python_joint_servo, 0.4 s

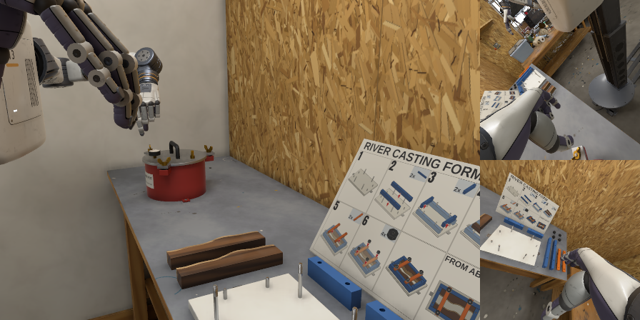R joints -37 71 81 123 89 -98 14, 343 -480 412, 0 0 -100, 100 0 0, 96, tips 15 -12 123, 21 106 124, 4 106 125, -13 107 122, -28 104 102. L joints 115 103 -111 121 122 -85 -74, 308 376 260, 0 1 -100, 4 100 1, 40, tips 15 -9 124, 15 -85 125, 6 -44 75, -10 -40 66, -21 -39 59. Torso joints 760. Camera 457 -822 450, 11 96 -24, 99 -12 -2
right.servo_j([-0.640, 1.234, 1.410, 2.144, 1.552, -1.711, 0.244])
right.gripper.move(0.096)
right.move_thumb(0.015, -0.012, 0.123)
right.move_index(0.021, 0.106, 0.124)
right.move_middle(0.004, 0.106, 0.125)
right.move_ring(-0.013, 0.107, 0.122)
right.move_little(-0.028, 0.104, 0.102)
left.servo_j([2.004, 1.804, -1.946, 2.110, 2.123, -1.478, -1.292])
left.gripper.move(0.040)
left.move_thumb(0.015, -0.009, 0.124)
left.move_index(0.015, -0.085, 0.125)
left.move_middle(0.006, -0.044, 0.075)
left.move_ring(-0.010, -0.040, 0.066)
left.move_little(-0.021, -0.039, 0.059)
torso.move(0.760)

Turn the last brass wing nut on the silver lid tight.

right.servo_j([-0.642, 1.234, 1.408, 2.146, 1.550, -1.709, 0.244])
left.servo_j([2.027, 1.891, -1.842, 2.270, 2.133, -1.472, -1.053])
left.move_thumb(0.014, -0.009, 0.124)
left.move_index(0.015, -0.084, 0.125)
left.move_little(-0.021, -0.040, 0.059)
